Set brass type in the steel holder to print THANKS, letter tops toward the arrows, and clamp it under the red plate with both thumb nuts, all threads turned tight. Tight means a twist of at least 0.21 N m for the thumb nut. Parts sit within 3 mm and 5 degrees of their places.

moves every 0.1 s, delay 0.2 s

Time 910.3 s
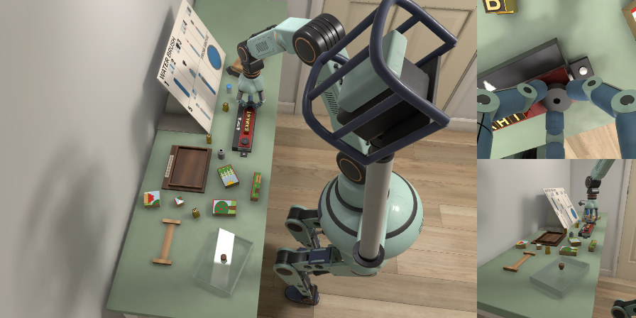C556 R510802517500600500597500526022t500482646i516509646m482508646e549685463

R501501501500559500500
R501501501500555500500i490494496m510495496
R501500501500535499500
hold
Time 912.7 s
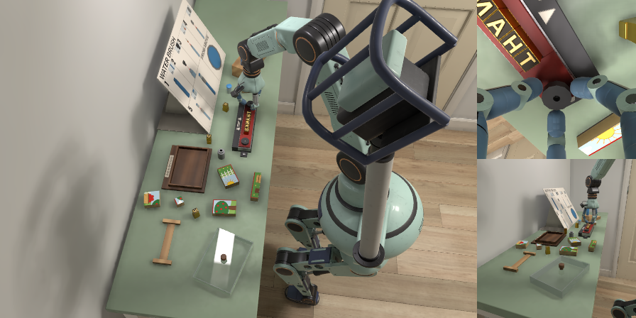C556 R511802517500600500449500586030t500477647i520512647m480511646e549685462

R500500500500441500500
R500500500500441500500
R500500500500441500500
R500500500500441500500
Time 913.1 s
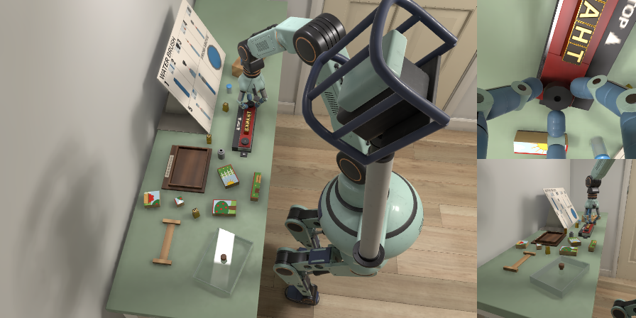C556 R511802517500600500401500514030t500477647i520512647m480511646e549685462

R500500500500442500500
R500500500500441500500
R500500500500441500500
R500500500500441500500
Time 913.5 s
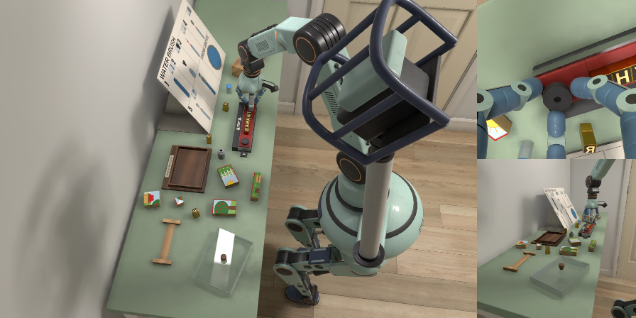C556 R511802517500600500427500432030t500477647i520512647m480511646e549685462

R500501499500441500500
R500504499501441500500
R500506500501445500500
R500504500500466500500
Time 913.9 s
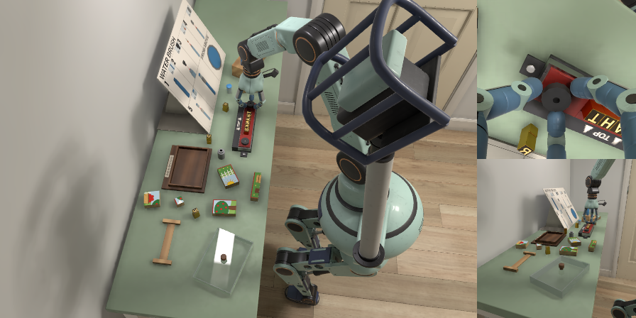C556 R511803517500600500507500400030t500477647i520512647m480511646e549685462

R500502500500487500500
Rm499502501
hold
R501501500t500505500i496497500m503500501
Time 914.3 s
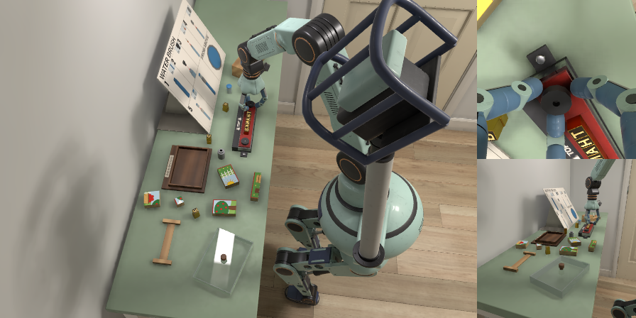C556 R510803517500600500537500407030t500477647i520512647m480510646e548685463

R501498500m503499501
R501497500500502500500t500505500i496497500
R500497500500503500500t500500499i495498500m500501500
R500498500500507500500t500503499i497499499m503499499
R500499500500526500500t500506497i494497496m508496496
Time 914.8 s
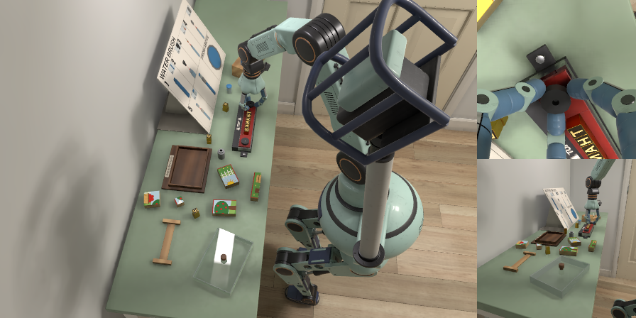C556 R511803517500600500535500407025t500480647i517510647m481510647e549685462

R500500500500547500500t500508497i492496495m509494495
R500500500500558500500m509493496
R500499500500560500500t500508497i491495496m509492496
R500499500500560500500t500509497i490494495m510492495
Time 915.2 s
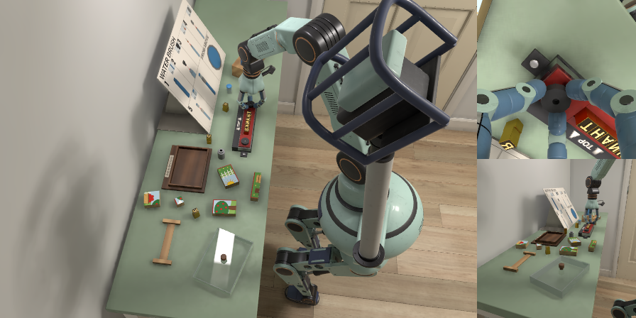C556 R511803517500600500488500401023t500481646i516509646m483511646e549685462

R500499500500560500500
R500499500500560500500m510491494
R500499501500560500500
R500500501500560500500i489494494
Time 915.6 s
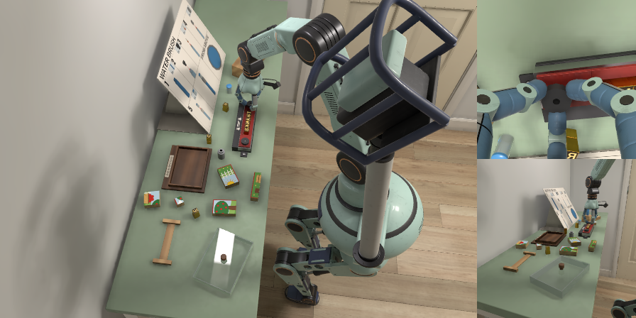C556 R510803517500600500415500447022t500481647i516509646m483511647e549685462

R501499500500560500500
R501499500500559500500
R501500501500560500500
R501499500500560501500
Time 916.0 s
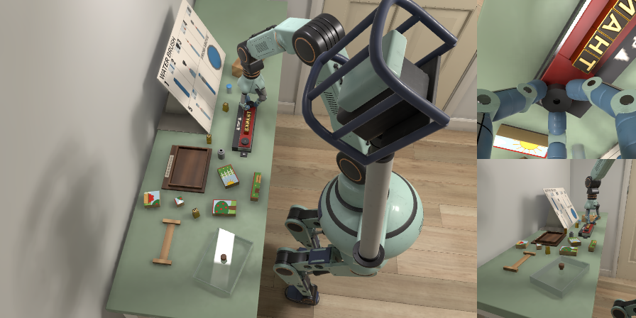C556 R510803517500600500406500534022t500482647i516509646m483511646e549685462

R501499500500560501500
R501500500500560500500
R501499500500559500500
R501499500500559500500
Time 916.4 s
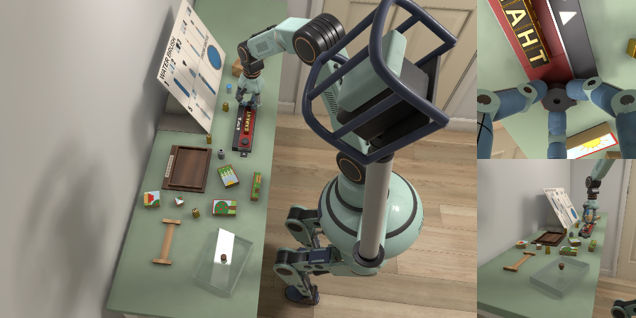C556 R510803517500600500468500595022t500482647i517509646m483510646e549685463

R501500500500560500500t500509496m508491495
R501500500500560500500
R501499500500560500500
R501499500500560500500
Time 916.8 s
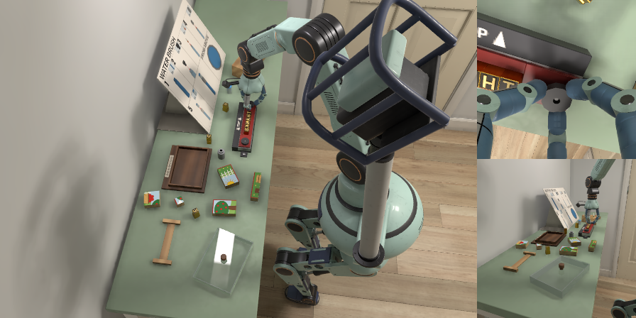C556 R510803517500600500554500584022t500481647i516509646m483510646e549685463

R501500500501560500500
R500499500501559500500i489495495
R500499500500559500500
R500500500500559500500
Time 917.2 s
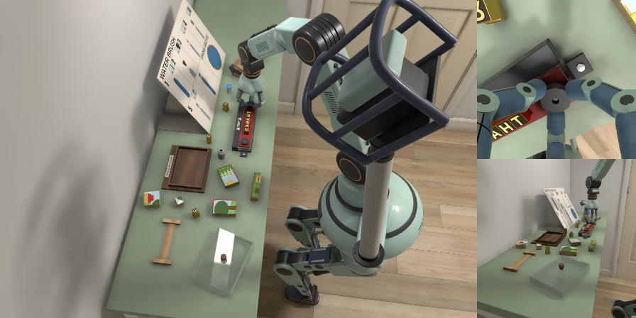C556 R510803517500600500599500510022t500481647i516509646m483509646e549685462

R500499500500556500500
R500499500500535500500
hold
hold
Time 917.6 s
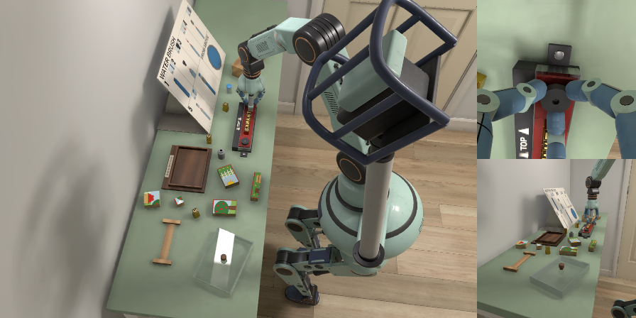C556 R511803517499600500575501434022t500481647i515509646m482510646e549685462

hold
R500499500500499500500t500505498i495497498m505496498
R500499500500494500500t500499500i500499500m501500500
R500498500500474499500t500498500i502501500m498501500
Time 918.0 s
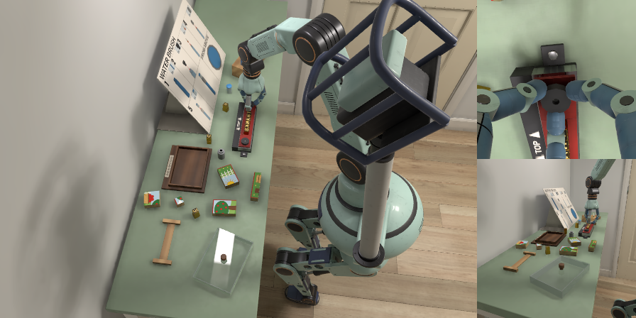C556 R511803517500600500573501431023t500481647i515510646m482510646e549685462

R500497500500452499500t500496500i503501500m497502500
R500498500500443500500
R500499499500441500500m499500500
R500500500500441500500i501501500m501500500
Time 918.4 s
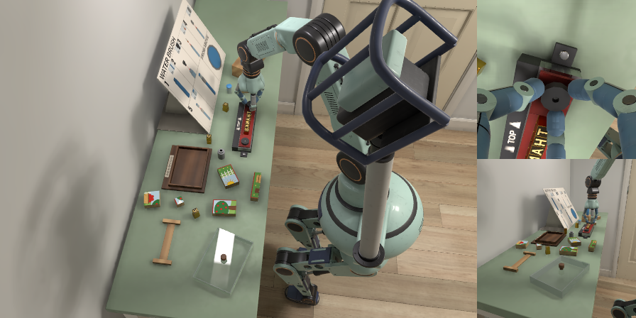C556 R510802517500600500599500485029t500477647i518511646m480511647e549685462

R500500500499441500500i501501500m501500500
R500500500499440500500
R500500500500440500500i501500500
R500500500500441500500i501500500
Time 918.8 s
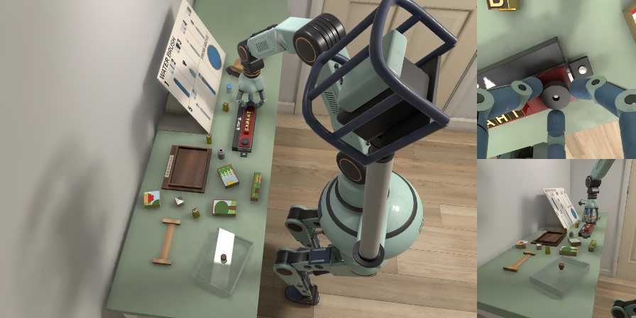C556 R510802517500600500574500568030t500477647i519512647m480511647e549685462

R500500500500440500500
R500501500500440500500
R500500500500440500500
R500500500500441500500
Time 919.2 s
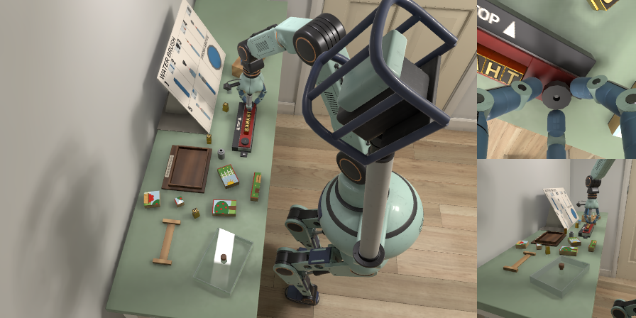C556 R510802517500600500494500600030t500477647i520512647m480511647e549685462

R500500500500441500500
R500500500500440500500
R500500500500441499500
R500500500500441499500
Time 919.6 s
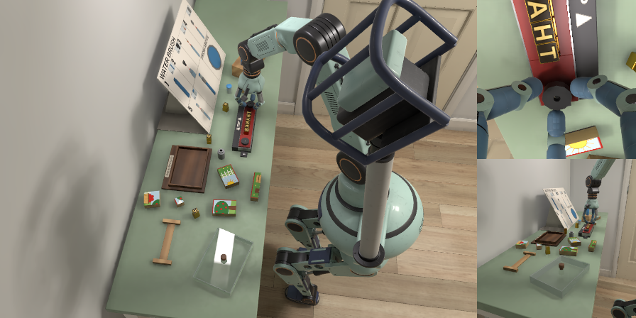C556 R510802517500600500418500558030t500477647i520512647m480511647e549685462

R500500500500440500500
R500500500500441500500
R500500500500441500500
R500500500500441500500
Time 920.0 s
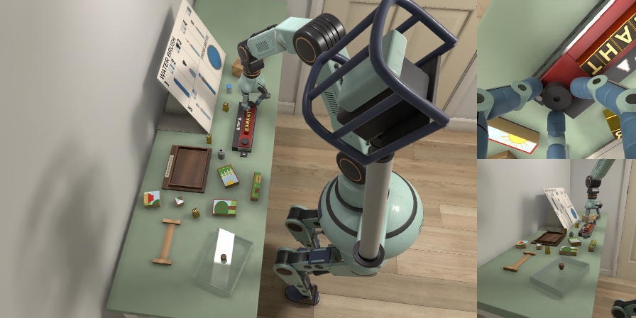C556 R511802517500600500404500472030t500477647i520512647m480511647e549685462

R500500500500441499500
R500500500500440499500
R500500500500440500500
R500501500500440500500
